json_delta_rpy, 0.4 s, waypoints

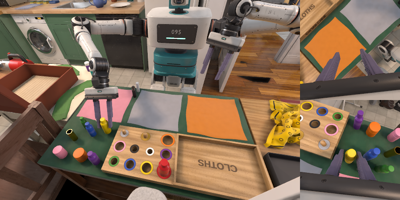R 612 -251 54, 56 13 -82, 22 -98 0, 38. L 332 181 178, 28 -19 -94, -56 -83 0, 62. Base. Camera 913 46 553, -69 -19 -70, -22 97 -5

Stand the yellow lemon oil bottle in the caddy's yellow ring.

{"right": {"position": {"x": -0.1, "y": 0.0, "z": 0.0}, "grip": 0.17}, "base": {"forward": 0.0, "left": -0.1, "turn_left": 0.0}}
